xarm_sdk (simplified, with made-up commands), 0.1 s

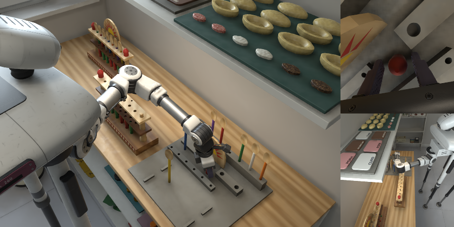R 632 -285 29, 15 -14 -98, -67 -74 0, 48. Base. Camera -81 -675 1101, 55 47 -69, 65 -76 0
arm.set_servo_cartesian([632.0, -285.0, 28.7, 179.7, -12.2, -41.8])
arm.set_gripper_position(368)
base.move(0.0, 0.0, 0.0)

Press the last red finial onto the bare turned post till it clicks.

arm.set_servo_cartesian([632.0, -285.0, 29.3, 179.7, -12.2, -41.8])
arm.set_gripper_position(59)
base.move(-0.2, 0.0, 0.0)
